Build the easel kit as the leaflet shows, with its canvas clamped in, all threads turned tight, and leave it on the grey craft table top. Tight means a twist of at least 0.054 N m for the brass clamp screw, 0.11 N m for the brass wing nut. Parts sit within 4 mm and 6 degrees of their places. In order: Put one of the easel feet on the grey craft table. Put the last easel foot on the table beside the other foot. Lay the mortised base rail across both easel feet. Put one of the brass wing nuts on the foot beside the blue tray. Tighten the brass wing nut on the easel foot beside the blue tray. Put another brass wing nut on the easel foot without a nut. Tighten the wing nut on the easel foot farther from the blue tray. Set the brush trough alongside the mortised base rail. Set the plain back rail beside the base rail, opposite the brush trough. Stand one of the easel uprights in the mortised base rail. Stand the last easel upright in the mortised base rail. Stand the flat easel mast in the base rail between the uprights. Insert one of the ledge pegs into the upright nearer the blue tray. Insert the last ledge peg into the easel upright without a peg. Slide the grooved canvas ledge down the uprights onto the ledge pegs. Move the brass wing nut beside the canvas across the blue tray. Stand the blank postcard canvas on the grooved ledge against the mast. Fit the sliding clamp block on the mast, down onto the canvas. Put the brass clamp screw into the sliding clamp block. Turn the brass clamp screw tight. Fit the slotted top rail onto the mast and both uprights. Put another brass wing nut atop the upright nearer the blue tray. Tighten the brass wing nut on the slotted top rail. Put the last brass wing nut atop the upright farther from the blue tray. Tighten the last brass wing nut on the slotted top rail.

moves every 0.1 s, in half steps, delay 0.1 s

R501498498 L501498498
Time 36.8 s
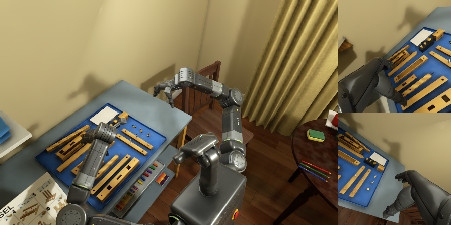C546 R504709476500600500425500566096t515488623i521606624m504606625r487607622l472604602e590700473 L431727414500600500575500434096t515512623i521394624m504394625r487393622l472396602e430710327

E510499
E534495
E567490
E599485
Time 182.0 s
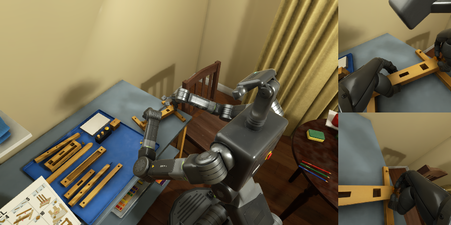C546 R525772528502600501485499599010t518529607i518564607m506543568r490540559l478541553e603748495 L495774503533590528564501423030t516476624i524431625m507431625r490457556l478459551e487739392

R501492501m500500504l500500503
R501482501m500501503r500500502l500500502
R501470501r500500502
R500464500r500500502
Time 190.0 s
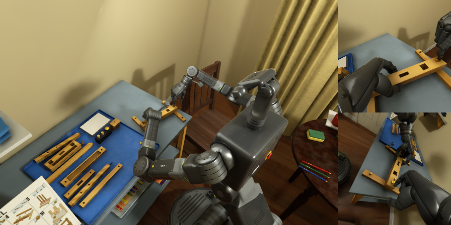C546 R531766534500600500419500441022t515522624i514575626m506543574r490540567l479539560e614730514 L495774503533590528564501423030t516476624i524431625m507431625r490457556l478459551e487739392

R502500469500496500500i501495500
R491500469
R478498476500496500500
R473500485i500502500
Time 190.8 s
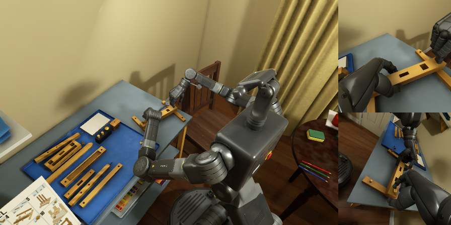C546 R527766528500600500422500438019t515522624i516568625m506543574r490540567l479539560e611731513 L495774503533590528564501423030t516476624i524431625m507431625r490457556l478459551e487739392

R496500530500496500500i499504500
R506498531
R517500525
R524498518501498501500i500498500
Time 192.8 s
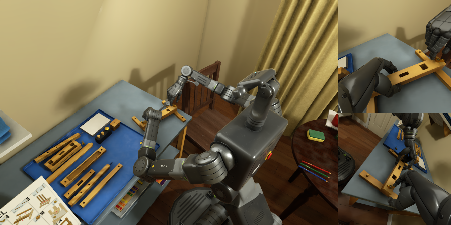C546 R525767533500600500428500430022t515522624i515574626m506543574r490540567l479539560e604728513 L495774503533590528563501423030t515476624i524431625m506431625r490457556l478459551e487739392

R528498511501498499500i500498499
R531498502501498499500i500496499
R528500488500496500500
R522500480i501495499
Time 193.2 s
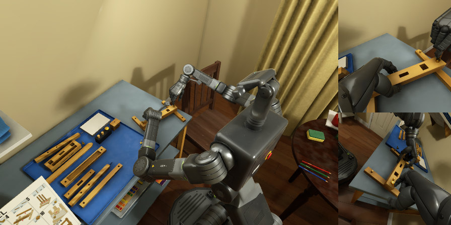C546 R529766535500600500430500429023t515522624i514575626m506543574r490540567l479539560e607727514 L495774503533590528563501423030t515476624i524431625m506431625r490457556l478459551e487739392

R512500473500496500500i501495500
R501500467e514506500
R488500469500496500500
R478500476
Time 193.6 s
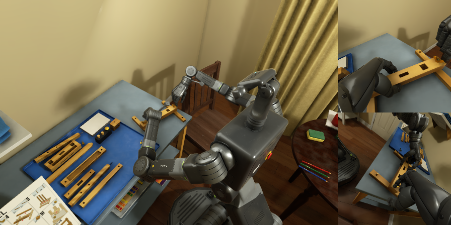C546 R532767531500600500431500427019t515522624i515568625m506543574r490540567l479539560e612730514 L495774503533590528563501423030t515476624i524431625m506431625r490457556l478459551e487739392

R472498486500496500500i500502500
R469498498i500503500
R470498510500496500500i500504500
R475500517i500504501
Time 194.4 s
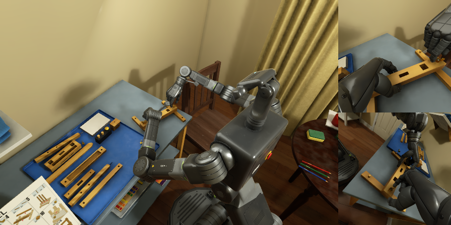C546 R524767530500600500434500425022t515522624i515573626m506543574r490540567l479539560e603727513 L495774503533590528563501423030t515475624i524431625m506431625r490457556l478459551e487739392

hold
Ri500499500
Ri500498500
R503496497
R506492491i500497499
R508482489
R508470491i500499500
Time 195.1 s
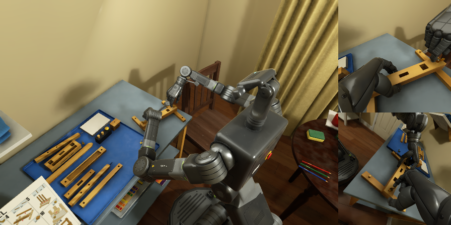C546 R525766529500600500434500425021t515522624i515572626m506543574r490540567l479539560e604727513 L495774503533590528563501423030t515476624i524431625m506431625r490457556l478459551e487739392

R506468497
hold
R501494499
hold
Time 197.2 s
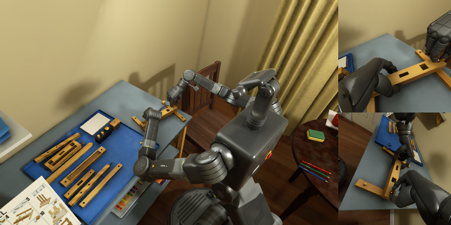C546 R524767527500600500413500451007t514531624i516561625m506544574r490540566l479539560e612733512 L495774503533590528564501423030t515476624i524431625m506431625r490457556l478459551e487739392

R500498500500576500500i500501500
R499500499499578501500
R500500500499578501500t502501500
R500500500500578500500t502502499
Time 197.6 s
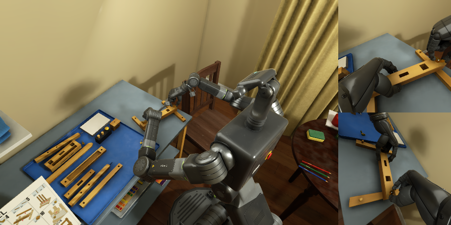C546 R524767527500600500400500502008t514531625i516562626m506544575r490540566l479539560e620738510 L495774503533590528564501423030t515475624i524431625m506431625r490457556l478459551e487739392

R500500500500578500500t503502499i499500500
R497498500500576500500i499499500
R499498501500576500500t503502500
R499498501501576499500t504503500
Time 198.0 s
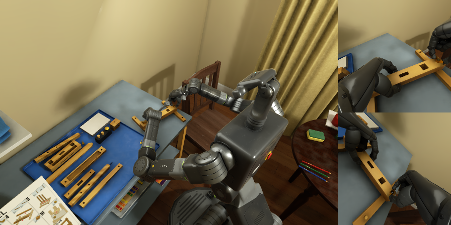C546 R524767527500600500412500547007t513531625i515563626m506544575r490540566l479539560e619743505 L495774503533590528564501423030t515475624i524431625m506431625r490457556l478459551e487739392

R500500500501578499500i500499500
R501500501500578500500t505504499
R501500501500578500500i500498500
R501500501501578499500t506504499i499498499e436500474
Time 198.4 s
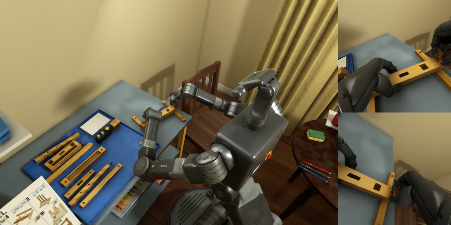C546 R524767527499600500453500588008t512531625i516562626m506544575r490540566l479539560e610747499 L495774503533590528564501423030t515475624i524431625m506431625r490457556l478459551e488739392

R501498501500578497500t507505499
R501498501499576499500t509505499
R501498501500572500500t510506499
R499496501501568501500t511506499e421506434
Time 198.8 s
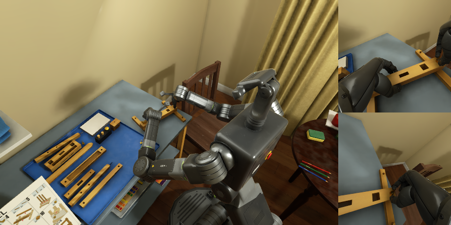C546 R524767528500600499503501600008t511530624i516562625m506544575r490540566l479539560e597747494 L495774503533590528564501423030t515476624i524431625m506431625r490457556l478459551e488739392

R501498501501550499500t512507499e430514423
R503500497500526497500t513508499i499498500
R503498500501508499500t515508499
R501498501500498500500t515507498i498497499
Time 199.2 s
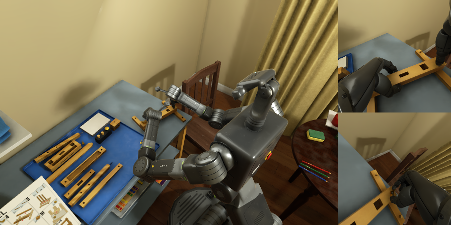C546 R524767528500600500537500593008t510531624i516562626m506544575r490540566l479539560e585748482 L495774503533590528564501423030t515475624i524431625m506431625r490457556l478459551e487739392

R501500501500478500500t515508498e521506512
R501500501500450500500t516508498
R501498501500428500500t516509498
R500498500500420500500
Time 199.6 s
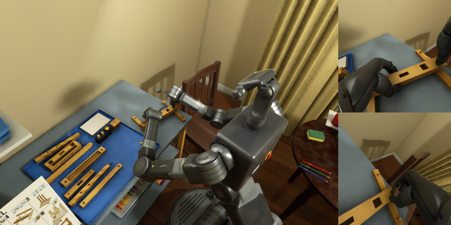C546 R524767528500600500521500598007t514531625i515561625m506544575r490540566l479539560e589750485 L495774503533590528564501423030t515475624i524431625m506431625r490457556l478459551e487739392

R497498500500436500500
R496498501500466503500
Lt501467488i497519494m500515495
Rt505506498
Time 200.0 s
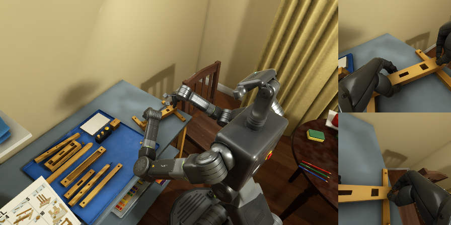C546 R525767528501600500481500598004t522533624i515561625m506544575r490540566l479539560e599753488 L495774503532590528564501423030t515475624i524431625m506431625r490457556l478459551e487739392

Rt504506498
R496494499500496500500t501502498i498502499e503492511 Lt500476493i498513496m499511497
R496486499500480500500t500499499i498505500e519488527 L503514497t500493498i499504499m499503499
R496470501500466500500t499497499i498506499e523482536 L503512497t500501500i500499500m500499500
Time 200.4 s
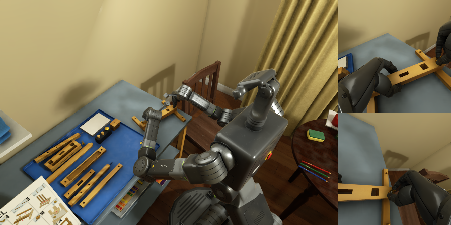C546 R525767528500600500478500598004t522534624i515561625m506544575r490540566l479539560e600752489 L495774503532590528564501423030t516475624i524431625m507431625r490457556l478459551e487739392

R499446501499470501500t498497499i499504500e513474541 L503508497t500501500i500499500m500499500
R500432500499486501500t496496500i500502500e496470533 L503500497t500501500i500498500m500498500
R500450497t495496501 L501496496t500502500i500498500m500498500
L501492496t500506500i500494500m500494500r500501502l500501501
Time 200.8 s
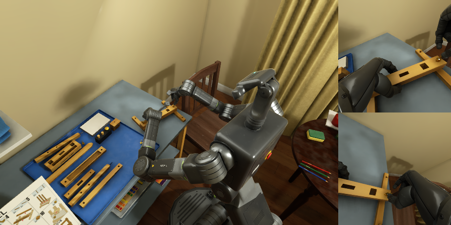C546 R524758528500600500461500592010t519530623i515566625m506544575r490540566l479539560e602748496 L495774503532591527564500423035t516478624i524428625m507428625r490457556l478459551e487739392

Rt497499501 L503488497t499506500i500494500m500494500r500502505l500501503
L501480499i500497500m499497500r500501504
L496462496r500501506l501501505
L487444487499500501500
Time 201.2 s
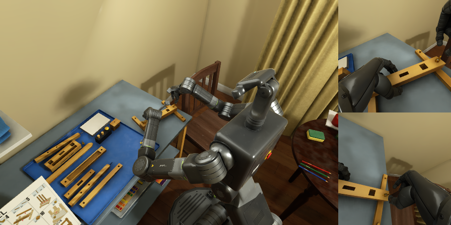C546 R524756528500600500461500592013t515527624i515566625m506544575r490540566l479539560e602747497 L495772503533591527564500423046t515484624i524422625m507422625r490459560l478460553e487739392

R501498499 L470438471496500501500r500501505l500500503
L448440453494498503500r500500502l500500502
L428456433492498506500r500500502l500500502e458462451
L418474423489496509500e460464441
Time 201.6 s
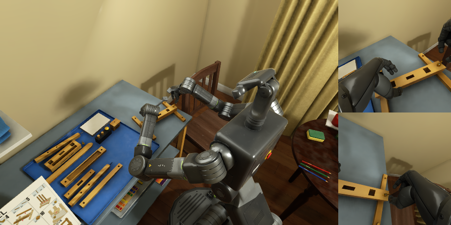C546 R524756528500600500461500592013t515528624i515566625m506544575r490540566l479539560e602747497 L489761498531592525564499423047t515484624i524423625m506423625r490460565l478460558e482734389

L414488416489494511500
L414496416490492513500
L417502416492490514500
L417508416490488516500
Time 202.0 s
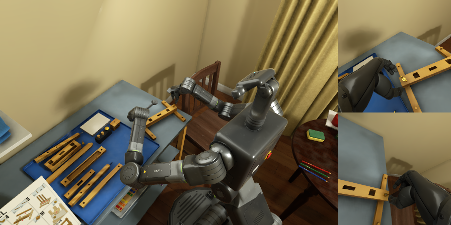C546 R524756528500600500461500592013t515528624i515566625m506544575r490540566l479539560e602747497 L472758482523595520567499426047t515484624i524423625m506423625r490460566l478460559e475728376

L418514418490490516500
L416514420489490514500e489478439
L414514422489490511500e492474442
L414512422490492510500
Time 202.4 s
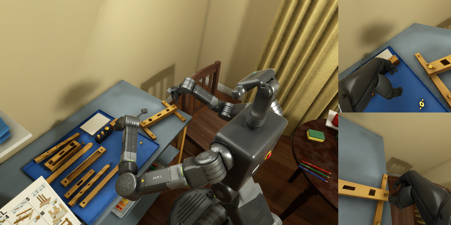C546 R524756528500600500461500592013t515528624i515566625m506544575r490540566l479539560e602747497 L454761465512598515573501431047t515484624i524423625m506423625r490460566l478460559e473724362

L414510422492494509500
L413510420490494507500
L413508420492494506500
L413508420492494506500
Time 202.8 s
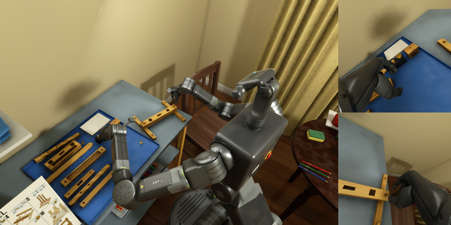C546 R524756528500600500461500592013t515528624i515566625m506544575r490540566l479539560e602747497 L436764449506599509576501435047t515484624i524423625m506423625r490460566l478460559e472720352

L416508420493494504500
L416508420493492504500
L418510420493492504500
L427510429493494504500
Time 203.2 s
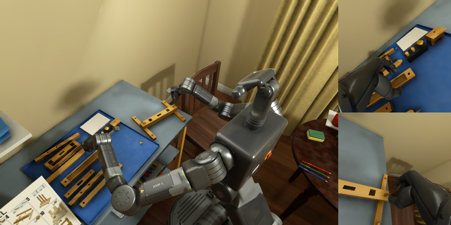C546 R524756528500600500461500592013t515528624i515566625m506544575r490540566l479539560e602747497 L418766432503600504579500438047t515484624i524423625m506423625r490460566l478460559e473716346

L446506447496494504500e497488492
L466502466497496503500
L483500483
hold
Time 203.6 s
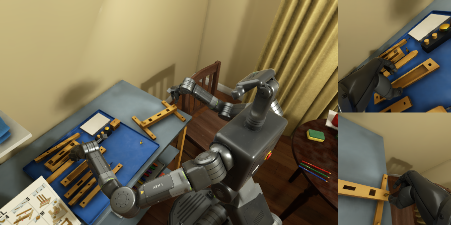C546 R524756528500600500461500592013t515528624i515566625m506544575r490540566l479539560e602747497 L405768421501600500581500442047t515484624i524423625m506423625r490460566l478460559e472714344

L503496500
hold
hold
hold
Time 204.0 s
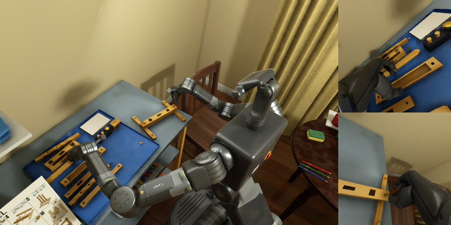C546 R524756528500600500461500592013t515528624i515566625m506544575r490540566l479539560e602747497 L405768420500600500581500442047t515484624i524423625m506423625r490460566l478460559e472714344

R503498500
L504496501
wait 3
L504524499
L507548498
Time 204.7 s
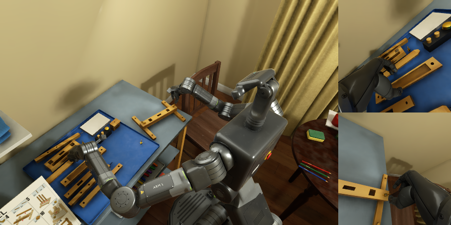C546 R524756528500600500461500592013t515528624i515566625m506544575r490540566l479539560e602747497 L405768420500600500581500442047t515484624i524423625m506423625r490460566l478460559e472714343

R503498500 L508558497
L504544499
L503526500
hold
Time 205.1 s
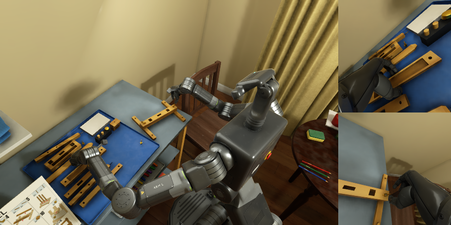C546 R524756528500600500461500592013t515528624i515566625m506544575r490540566l479539560e602747497 L406778420500600500581500442047t515484624i524423625m506423625r490460566l478460559e473718344

Lt500499500
Lm500499500
Li500499500
Lt500495500i500505500m500504500
hold
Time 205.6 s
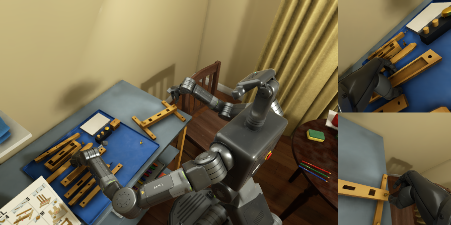C546 R524756528500600500461500592013t515528624i515566625m506544575r490540566l479539560e602747497 L405779420500600500581500442046t515484624i524423625m506423625r490460566l478460559e473718345

R503498500 Lm500504500
Lt500495500i500505500m500504500
Li500505500m500504500
Lt500495500i500505500m500504500
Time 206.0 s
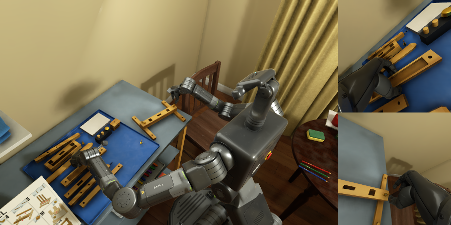C546 R524756528500600500461500592013t515528624i515566625m506544575r490540566l479539560e602747497 L406779420500600500581500442037t515481624i524429625m506429625r490460566l478460559e473718345

Lt501500500i499500500m500505500
Lt501488498i499505499m500504499r500500499
Lt502476494i499510497m500509496r500500497l501500498
Lt503466490i499515496m500513495
Lt503468490r500500497l501500497
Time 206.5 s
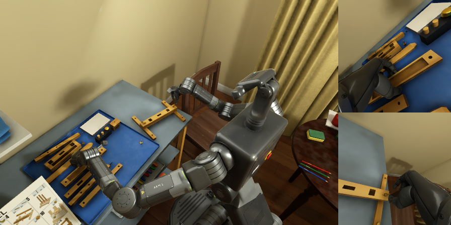C546 R524756528500600500461500592013t515528624i515566625m506544575r490540566l479539560e602747497 L405779420500600500581500442034t515480624i524431625m506431625r490460565l479460559e473718345

Lt503468490i498515496m499514495r500500497
Ll500500498
Lr500500497l500500498
hold
R503498506 Lr500500497l500499498
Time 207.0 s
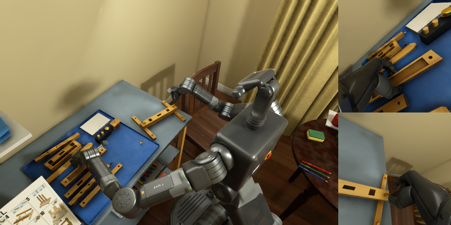C546 R524756528500600500461500592013t515528624i515566625m506544575r490540566l479539560e602747497 L406779420500600500581500442032t515479624i524432625m506431625r491460560l479460554e473718345

R503498534 L503494500
R502498566 L503482500r499499498l500499498
R502498586 L511462506
R505498583 L526446514500502500500
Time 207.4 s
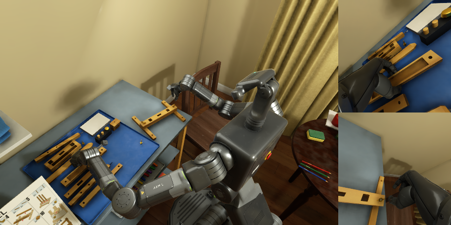C546 R524756536500600500461501592013t515528624i515566625m506544575r490540566l479539560e602745499 L406777420500600500581500442032t515478624i524431625m506431625r490459558l479459552e473718344

R506496554 L553448529500506500500i498516495r500499499l500499499
L577462541501510499500
R501498501 L597476553500512497500
L605486558500512497500r500498499
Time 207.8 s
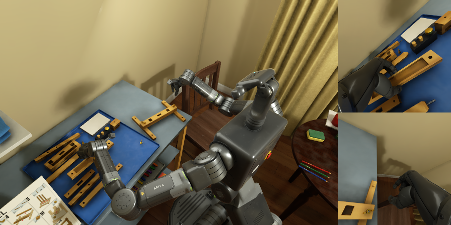C546 R524756545500600499461501592013t515528624i515566625m506544575r490540566l479539560e602742502 L417769426501600500578500438032t515478624i524431625m506431625r490458556l478458551e473716342

R501500499 L610490565501514499500e499508513
L607492562501512499500
L608490564500510500500
L607492562499510499500
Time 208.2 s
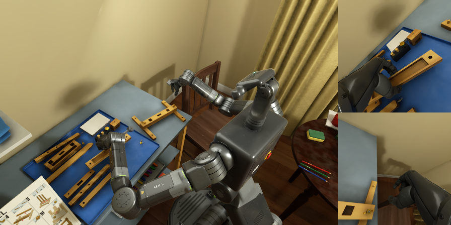C546 R524756545500600500461500592013t515528624i515566625m506544575r490540566l479539560e602742502 L438767439502600501573499432032t515478624i524431625m506431625r490457556l478458551e473717344

L607492565499508499500
L608492567499508501500
L607492568499506501500e502528569
L605492567500506500500e504526576
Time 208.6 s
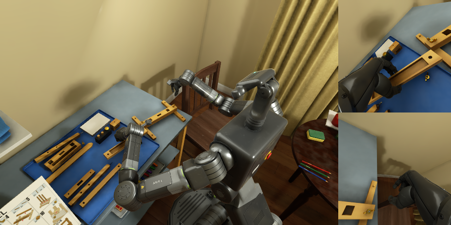C546 R524756545500600500461500592013t515528624i515566625m506544575r490540566l479539560e602742502 L460766452501600500569499427032t515478624i524431625m506431625r490457556l478458551e474723354

L606494569499504499500e510528585
L606496569499504499500e517530592
L601494571499504501500e521526596
L601496571499504501500e528524597
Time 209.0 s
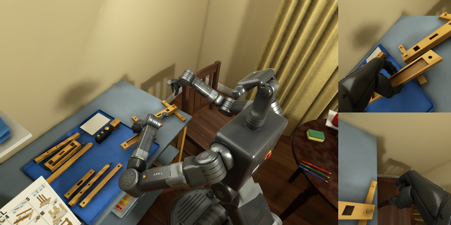C546 R524756545500600500461500592013t515528624i515566625m506544575r490540566l479539560e602742502 L480765466502600499567498426032t515478624i524431625m506431625r490457556l478458551e475729370

L603498572e535522601
L600496572500502500500e541516598
L597500572500504500500e545514594
L593500568e548510589
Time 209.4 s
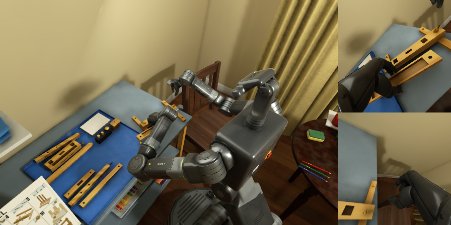C546 R524756545500600500461500592013t515528624i515566625m506544575r490540566l479539560e602742502 L500765481501600498565498424032t515478624i524431625m506431625r490457556l478458551e482733390

L576508557503504500500e545510569
L554516542e535508545
L530520521
L513516507
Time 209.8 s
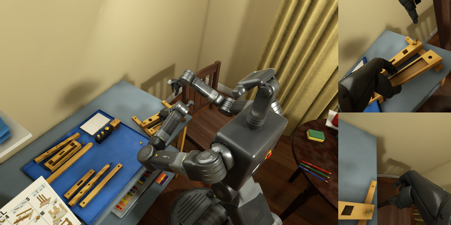C546 R525756546500600500461500592013t515528624i515566625m506544575r490540566l479539560e602742502 L514768492501600499564499423032t515478624i524431625m506431625r490457556l478458551e491735405

L501510499
L500502497
hold
hold
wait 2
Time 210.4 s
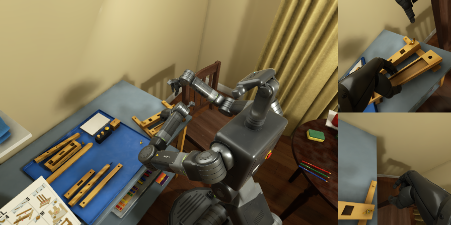C546 R524756546500600500461500592013t515528624i515566625m506544575r490540566l479539560e602742502 L515770492501600499564499423032t515478624i524431625m506431625r490457556l478458551e492736405

R499496496 L499498496
hold
L499498496
hold
hold
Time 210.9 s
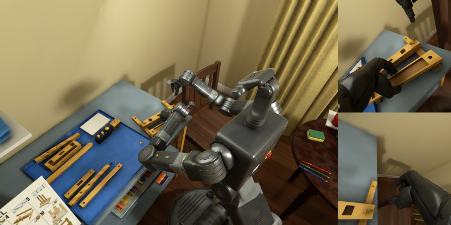C546 R524756545500600500461500592013t515528624i515566625m506544575r490540566l479539560e602742502 L515770492501600499564499423032t515478624i524431625m506431625r490457556l478458551e492736405

hold
L500506500
L499514501
L499516501
L500512500
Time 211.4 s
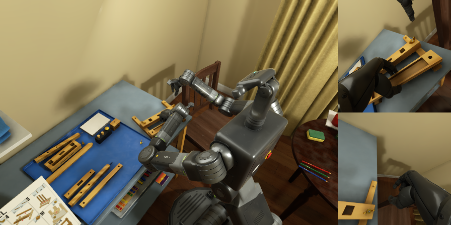C546 R524756545500600500461500592013t515528624i515566625m506544575r490540566l479539560e602742502 L514771492501600499564499423032t515478624i524431625m506431625r490457556l478458551e492737405

hold
L500502497
hold
hold
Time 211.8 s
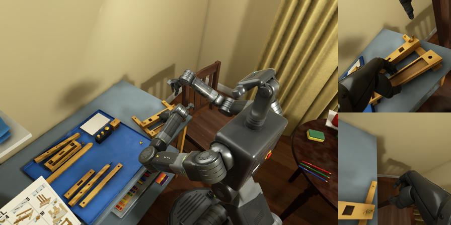C546 R524756545500600500461500592013t515528624i515566625m506544575r490540566l479539560e602742502 L514774493501600499564499423032t515478624i524431625m506431625r490457556l478458551e493738404

hold
hold
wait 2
L501506499
L501512499503498500500
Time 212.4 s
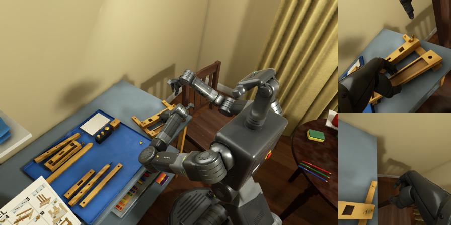C546 R524756545500600500461500592013t515528624i515566625m506544575r490540566l479539560e602742502 L514774493501600499564499423032t515478624i524431625m506431625r490457556l478458551e493738404

L503510497
L500502497
hold
hold
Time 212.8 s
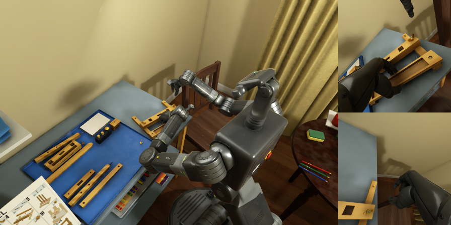C546 R524756545500600500461500592013t515528624i515566625m506544575r490540566l479539560e602742502 L514775493501600500564500423032t514478624i524431625m506431625r490457556l478458551e493739404

Lt501484496i499508498m500508497
Lt499500500i500501500m500501500
Lt500501500i500499500m500499500
Lt500501500i500498500m500498500
Lt500501500i500498500m500498500
Lt500502500i500497500m500497500
Lt501506500i500493500m500493500r500502504l501502502
Lt501504500r500501503l500501503
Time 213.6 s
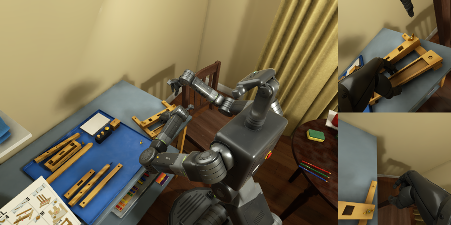C546 R524756545500600500461500592013t515528624i515566625m506544575r490540566l479539560e602742502 L514776493501600500564499423039t514482624i524428625m506428625r490457556l478458551e493739403

Lr500502507l501502506
Lt500499500r500500504
L501496499t500499500r500500504l500500503
L501492499r500500502l500500502
